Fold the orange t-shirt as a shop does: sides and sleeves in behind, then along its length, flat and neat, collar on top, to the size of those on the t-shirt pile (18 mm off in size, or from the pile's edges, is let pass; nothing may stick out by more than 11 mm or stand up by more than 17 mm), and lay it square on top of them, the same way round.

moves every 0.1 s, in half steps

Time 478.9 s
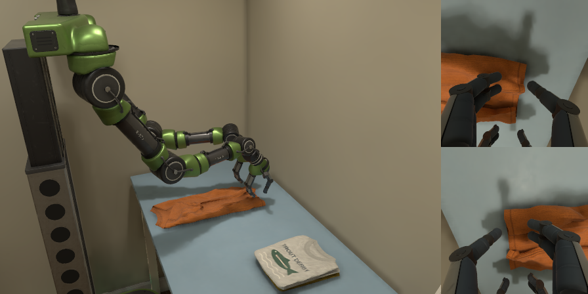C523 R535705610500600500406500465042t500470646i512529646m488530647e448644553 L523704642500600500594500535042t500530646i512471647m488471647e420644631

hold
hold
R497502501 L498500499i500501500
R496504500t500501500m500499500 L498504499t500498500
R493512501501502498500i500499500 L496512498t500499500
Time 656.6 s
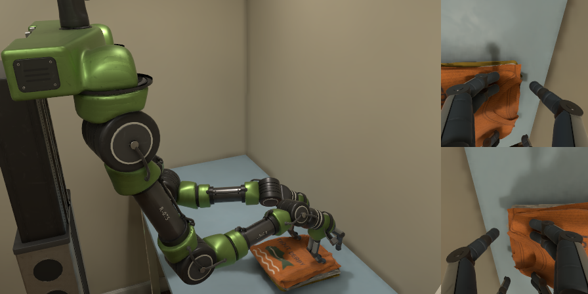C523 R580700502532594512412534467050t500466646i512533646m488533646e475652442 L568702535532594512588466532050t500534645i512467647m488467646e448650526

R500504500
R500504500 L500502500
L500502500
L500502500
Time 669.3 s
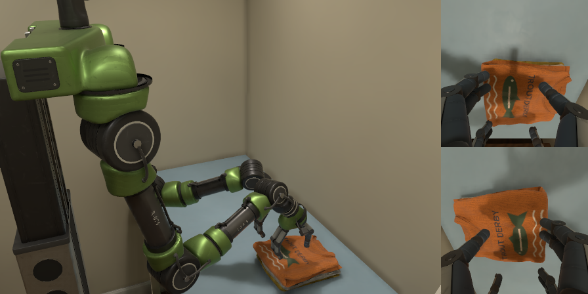C523 R550692498504600502406505465083t500449645i512550646m488549646e465655437 L539691525504600502594495534081t500550646i512451647m488453646e435654526

R487512505t500505500i500495500m500494500 L489512495t500495500i500505500m500505500
R488512503t500505500i500495500m500495500 L489512495t500495500i500505500m500506500
R488514501t500505500i500495500m500495500 L491514496t500495500i500505500
R489514499t500505500i500495500m500495500 L490514498t500495500i500505500m500505500
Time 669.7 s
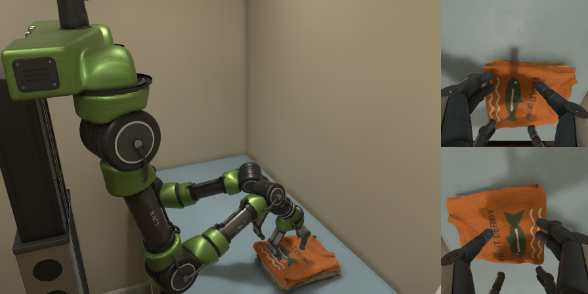C523 R548694498504600501406504465070t500456645i512543646m488542646e464655437 L537694524504600501594496535068t500544646i512457647m488460646e434655526

R489516499t500505500i500495500m500495500 L490516498t500495500i500505500m500504500
R490516498t500505500i500495500m500495500 L490518498t500495500i500505500m500505500
R492518498t500505500i500495500m500495500 L491520496t500495500i500505500
R492520498t500505500i500495500m500495500 L491522496t500495500i500505500m500505500
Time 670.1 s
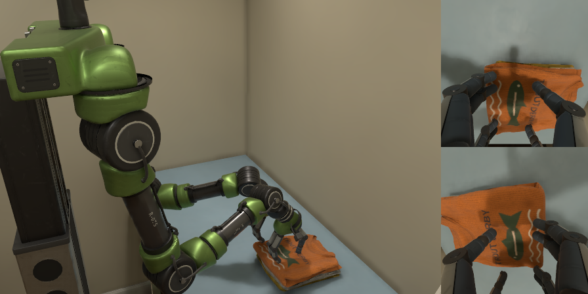C523 R546697498504600501406504465059t500462645i512538646m488537646e462655436 L536697524504600501594496535057t500538646i512463647m488465646e432655526

R492524498t500505500i500495500m500495500 L493524497t500495500i500505500
R492526498t500505500i500495500m500495500 L493526497t500494499i500505499m500504500
R492528498t500504500i500495500 L495526497t500497500i500503500
R494526499t500506499m500496499 L495526497t500495499i500504499m500504499
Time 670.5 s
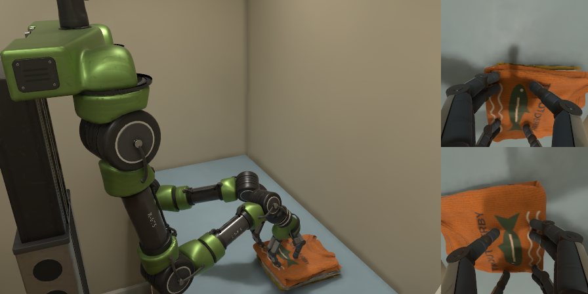C523 R545702498504600501406504465048t500467645i512533647m488532646e461656435 L535702524504600501594496535046t500532645i512468646m488469646e430655526

R495524497t500503500i500497500m500498500 L494524499t500489498i500509499m500509499
R495520497t500506499i500496499m500496499 L494522499t500498500i500501500m500501500
R496514498t500511497i500491498m500491498 L496516498t500493499i500505500m500505500
R498508499t500513497i500489498m500489498 L498510499t500491498i500508499m500508499
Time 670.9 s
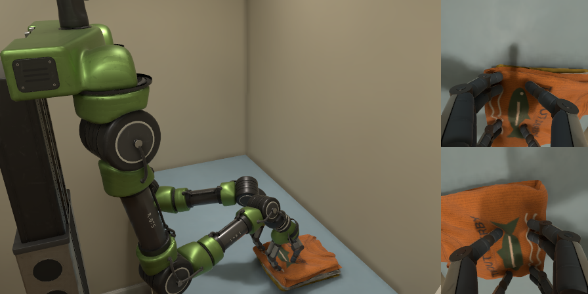C523 R544705498504600501406504465036t500474644i512528646m488527645e460656435 L534706523504600501594496534036t500526644i512472646m488473646e430656526

R498504499t500508498i500493499m500493499 L498504499t500493498i500506499m500506499
Rt500502500i500497500m500497500 Lt500497500i500504500
Rt500499501i500499501m500499501 Lm500501500
Rt500498502i500500501m500500501 Lt500502502i500500501m500500501
Rt500498502i500501501m500501501 Lm500499501
Rt500498501
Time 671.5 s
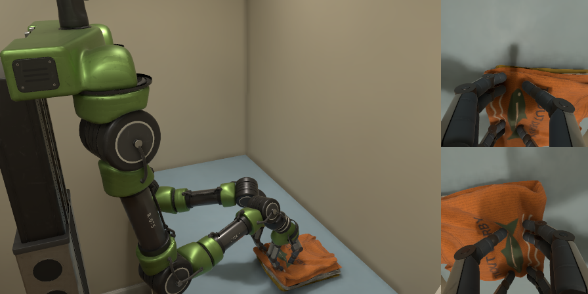C523 R544706498504600501406504465026t500478645i512522646m488522646e460656435 L534706523504600501594496534026t500521645i512478646m488479646e430656526

Rt500499501m500500501
hold
Lt500501500
Li500499500
R498498499t500499500 L498498499m500499501
R498494499t500497500i500502500m500502500 L498494499t500503501i500498501m500498501
R498488499t500494500i500505500m500505500 L498488499t500506501i500495501m500495501
R498480499t500494500m500506500 L498482499i500495500m500495500
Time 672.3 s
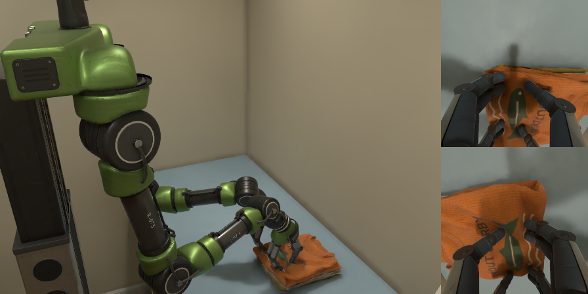C523 R544705498504600501406504465033t500475645i512525646m488524646e460656435 L534705523504600501594496535033t500525646i512475647m488476647e429656526

R500476500t500494500i500505500m500506500 L498476499t500506500i500495500m500495500
R501472498 L499472497
R499472497 L500470496m500497500
R500474496 L500474496
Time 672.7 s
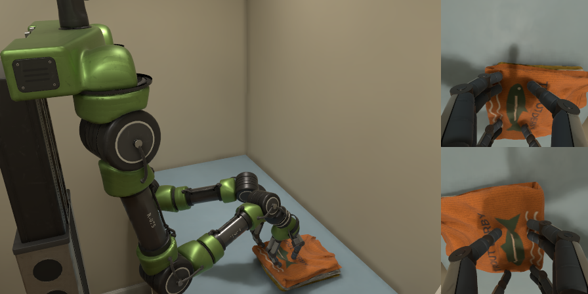C523 R545701498504600501406504465041t500470645i512529646m488529646e461656435 L534701523504600501594496535041t500530645i512472647m488472647e430656526

R501478494 L502478492m500499500
R503480488499502502500 L504482486
R505484480 L506484478499500502500
R507486475 L508486473
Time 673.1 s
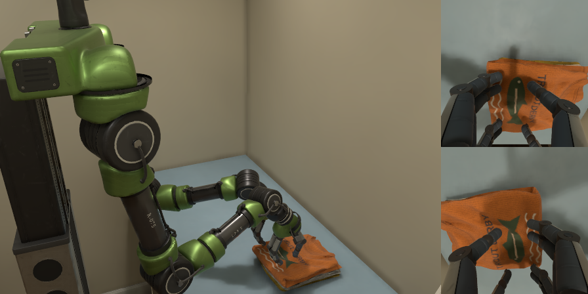C523 R545698496503600501406504466042t500470645i512529646m488529646e461656435 L535698521504600501594496535042t500530645i512472647m488471647e431655525

R509492471 L511490467
R510496469 L511496467
R510502469 L511502467
R509506471 L511508467
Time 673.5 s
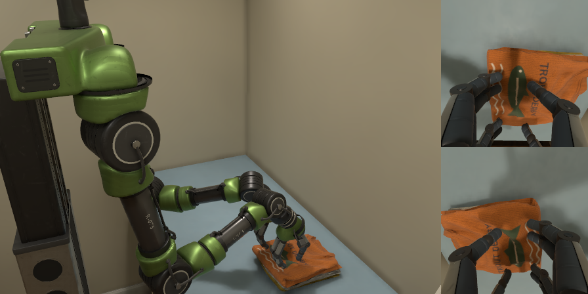C523 R547697491503600501406503466042t500470645i512529646m488529646e461656433 L537698515503600501594497534042t500530645i512472647m488471647e434655524

R507512475 L509512471
R505514480 L506514477
R502516486 L502516486
R502518492500500500500 L502516492
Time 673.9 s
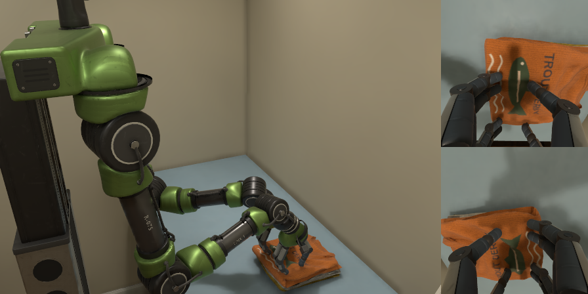C523 R548699487503600501406503466042t500470645i512529646m488529646e460656432 L538700512503600501594497534042t500530645i512472647m488471647e436654523

R500520496 L500518496
R499522497 L499522497
R498522499 L499524497
R498522499 L498524499
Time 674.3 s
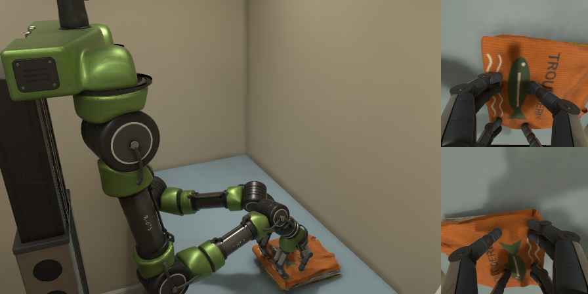C523 R548704487503600501406503466042t500470645i512529646m488529646e459656431 L539704511503600501594497535042t500530645i512472647m488471647e436654523

R498518499 L498520499
R498514499 L498514499
R498510499
L498504499i500499500
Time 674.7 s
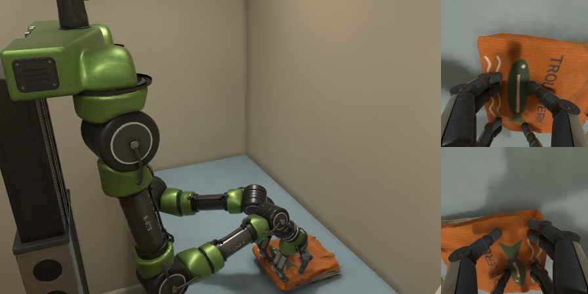C523 R548706487503600501406503466041t500470645i512529646m488529646e459656431 L539706511503600501594497535041t500530645i512472647m488471647e436654523

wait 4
Rt500500501 Li500499500
hold
R498496499 L497498501
R498492499t500499500 L497494501
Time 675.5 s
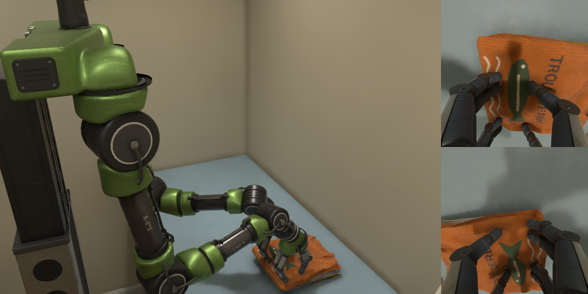C523 R549706487503600501406503466041t500470646i512529646m488529646e459656431 L539706511503600501594497535042t500530645i512471647m488471647e436654523

R498488499 L497488501
R497484501i500501500m500501500 L498484499t500501501i500499500
R497482501 L498482499t500501500
R497480501 L498480499t500501500m500499500
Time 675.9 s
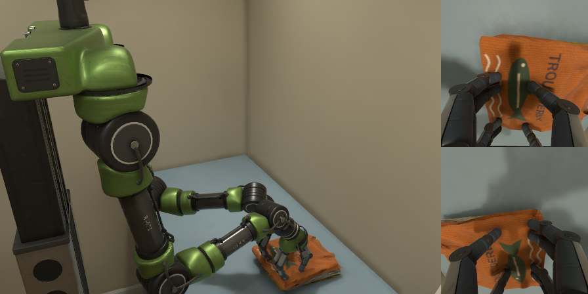C523 R548704487503600501406503466043t500469646i512529646m488529646e459656431 L539704511503600501594497535043t500531646i512470647m488471647e436654523

R500480500m500501500 L498480499
R500480500t500499499i500502500m500501500 L498480499t500501500i500499500m500498500
R498480499t500499499 L498480499
R498480499t500498500i500503500m500502500 L500480500t500502500i500498500m500498500
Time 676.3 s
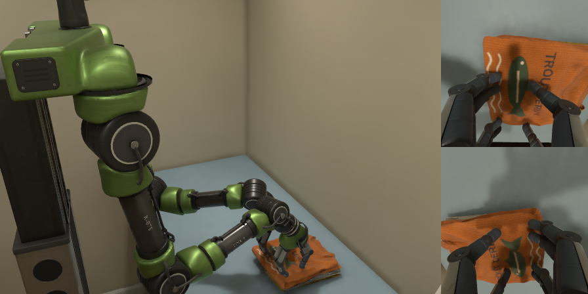C523 R549701487503600501406503466045t500469645i512531646m488530646e459656432 L539701511503600501594497535045t500531646i512470647m488469647e436654523

R498480499 L499480502
R500480500t500496500i500504500m500505500 L498480504t500504500i500496500m500496500
R502480501t500496500 L499480506t500504500i500496500
R504480502t500493500i500506500m500507500 L501480507t500507500i500493500m500493500
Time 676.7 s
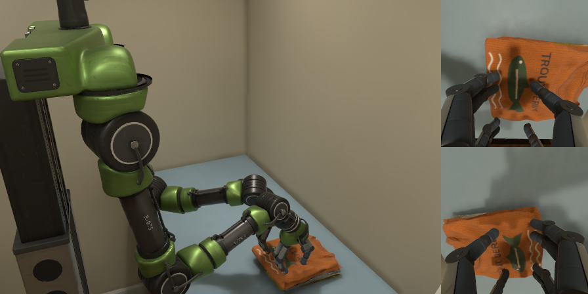C523 R549697487503600501406503466052t500465645i512534646m488534646e460656432 L539698511503600501594497534052t500535646i512466647m488466647e436654523

R505480503501500498500 L502480510
R505480503t500493500i500508500m500507500 L503480512501502498500t500507500i500493500m500493500
R505480503t500494500m500506500 L505480513t500506500i500494500m500494500
R507482503t500493500i500507500m500507500 L504480515t500507500i500493500m500493500
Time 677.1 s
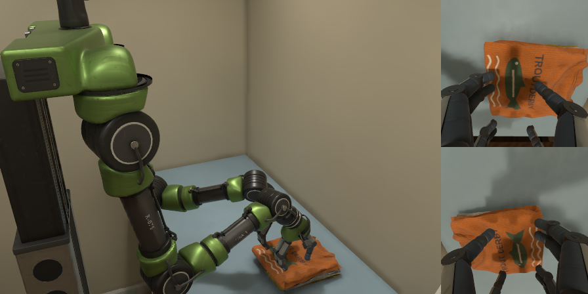C523 R550694487504600501406504466067t500457645i512542646m488541646e461656433 L540695513504600501594496534067t500543646i512459647m488459647e437654523

R507482503501500498500t500494500i500506500m500507500 L504480515501500498500t500506500i500493500m500493500
R509484504t500493500i500507500m500507500 L504482515t500507500i500493500m500493500
R508484502t500494500i500507500m500506500 L504484515t500506500i500493500m500493500
R508486502t500494500i500507500m500506500 L504486515t500507500i500493500m500493500
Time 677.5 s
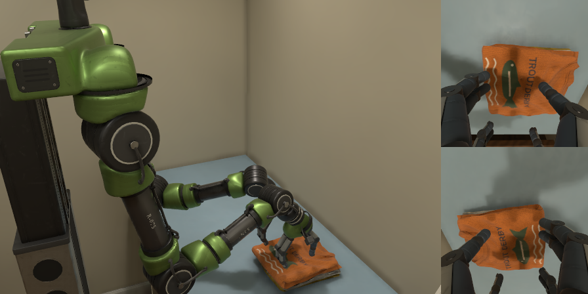C523 R552692488504600502406505466083t500449645i512549646m488549647e463656434 L541692516504600502594495534083t500551646i512451647m488451647e438654523

R508486502501498498500t500494500i500506500m500506500 L504488515t500506500i500494500m500494500
R507488503t500493500i500506500m500507500 L504488515501500498500t500507500i500493500m500493500
R507488503i500505500m500506500 L503488517
R507488503t500494500i500507500m500507500 L503488517t500506500i500493500m500493500
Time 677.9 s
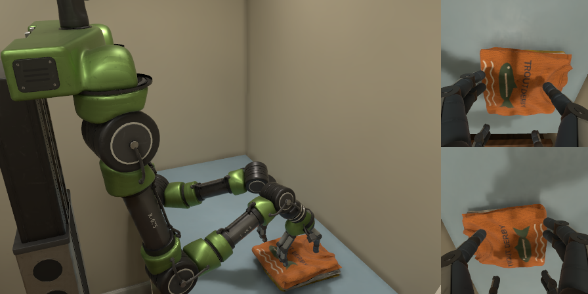C523 R554690488505600502406506465097t500442646i512556646m488556647e464655434 L542690519505600502594495534097t500558646i512443647m488443647e439653524

R508488502t500495500 L502488519
R510490502t500493500i500507500m500506500 L504490520t500506500i500494500m500494500
R509490504501500498500t500495500 L504490520501500498500
R509490504t500494500i500506500m500506500 L505490518t500506500i500494500m500494500
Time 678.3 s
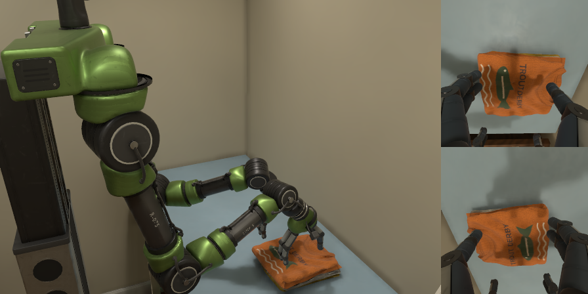C523 R556688489505600502406506465111t500435646i512563647m488563647e466655435 L543688522505600502594494534110t500564646i512437647m488437647e439653525

R509490504 L506490520
R512490503t500495500i500506500m500506500 L506492520t500506500i500494500m500494500
R511492505t500496500 L505492522
R511492505t500495500i500505500m500505500 L505494522t500505500i500495500m500495500
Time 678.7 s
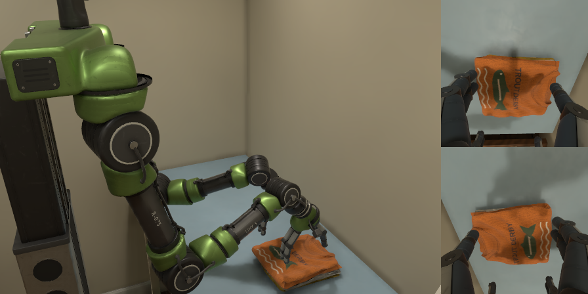C523 R558687490506600502406506465123t500429645i512570646m488569647e467654436 L544687526506600502594494534123t500571646i512430647m488430647e440653525

R509494504 L506494520
R507496503t500497500i500503500m500503500 L503494517t500503500i500497500m500497500
R505496503501500498500i500501500 L501496512i500499500
L501496507
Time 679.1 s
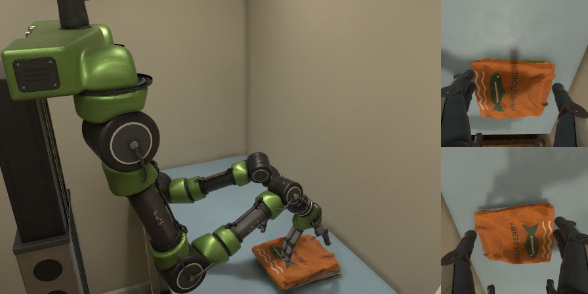C523 R559686490506600503406507465126t500426645i512573646m488573647e469654437 L545687528506600502594494534126t500574646i512427647m488427647e441653526

hold
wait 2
Rt500503500i500497500m500497500 Lt500497500i500503500m500503500
R497500503t500506502i500495502m500496502 L496500498t500494502i500504501m500504501
R494500504499500502500t500503500i500497500m500497500 L495500496t500497500i500502500m500502500
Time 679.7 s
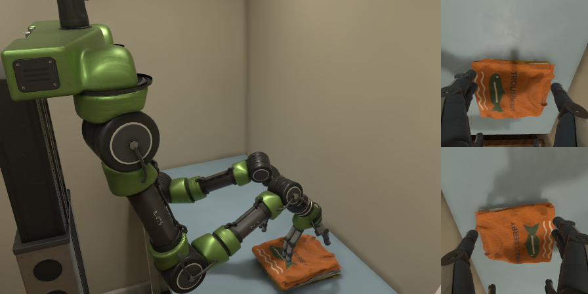C523 R559686490506600503406507465124t500429646i512570647m488571647e469654437 L545686529506600502594494534124t500571647i512430647m488430647e442652526

R492502507t500504501i500496501m500497501 L495502496t500496501i500503501m500503501
R491502509t500513503i500490502m500490502 L494502493t500487503i500510503m500510503
R490504513499500502500t500503499i500497499m500497499 L494504493499500502500t500497499i500503499m500503499
R488506512i500498499 L495506491
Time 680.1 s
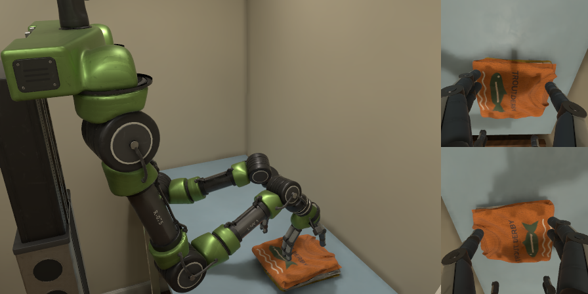C523 R558687492505600502406506465110t500437647i512563648m488564648e469654438 L545687528505600502594494534110t500563647i512436648m488436648e441653526

R488506512499502502500t500498497i500500498m500500498 L495506491t500503497i500502498m500502498
R488508512499502502500t500502499i500497499m500498499 L495508491499500502500t500498499m500502499
R490508513499500502500t500505500i500496500m500496500 L493508492t500496500i500504500m500504500
R490510513499500502500t500505500i500495500m500495500 L494510493t500495500i500504500m500504500
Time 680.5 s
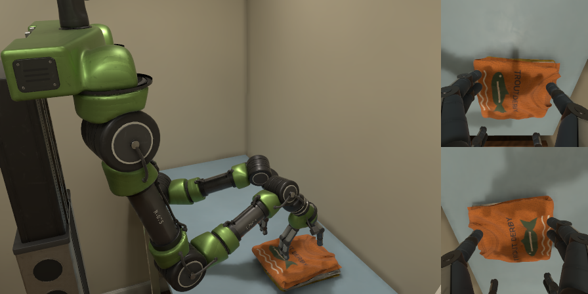C523 R556689494504600502406504466106t500438646i512561647m488562647e469654439 L544689526504600502594495534107t500563646i512438647m488438647e441653526

R490510513499500502500t500505500i500495500m500495500 L494510493499498502500t500495500i500504500m500504500
R489512510499500502500t500505500i500495500m500495500 L496512494t500496500i500504500m500504500
R490512511499500502500t500505500i500495500m500495500 L496512494499500502500t500496500i500504500m500504500
R491512509499500502500t500505500i500495500m500495500 L496512494499500502500t500496500i500504500m500504500
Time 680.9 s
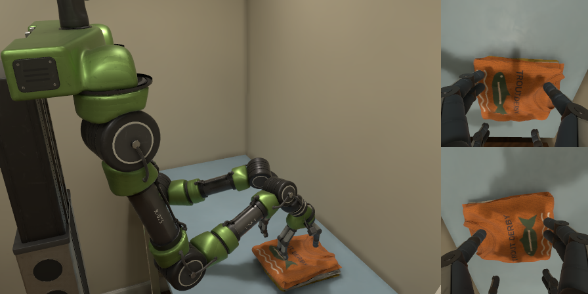C523 R555691496503600501406503466094t500444645i512555647m488556647e469654439 L544691525503600501594496534097t500557646i512443647m488443647e441653526

R491514509t500505500i500495500m500495500 L496512494t500496500i500504500m500504500
R492514507499500502500t500505500i500495500m500495500 L495514496t500496500i500505500m500504500
R492514507t500505500i500495500m500495500 L495514496t500495500i500505500m500505500
R493514506t500505500i500495500m500495500 L495514496t500495500i500505500m500505500
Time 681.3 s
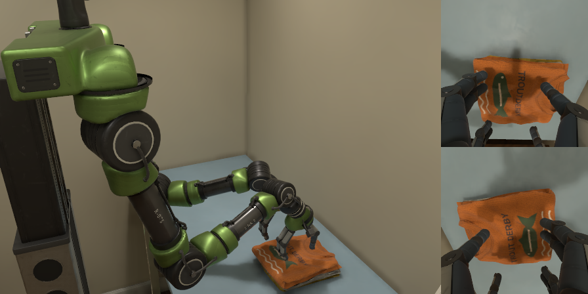C523 R554693498502600501406502466083t500450645i512549646m488550647e469654440 L543693525503600501594497535087t500552646i512448647m488448647e440653525

R494514504t500505500i500495500m500495500 L497514497499500502500t500495500i500505500m500508500
R495516502t500505500i500495500m500495500 L497516497t500495500i500505500m500505500
R497516503t500505500i500495500m500495500 L499516497t500495500i500505500m500505500
R497516503t500505500i500495500m500495500 L499516497t500495500i500505500m500505500
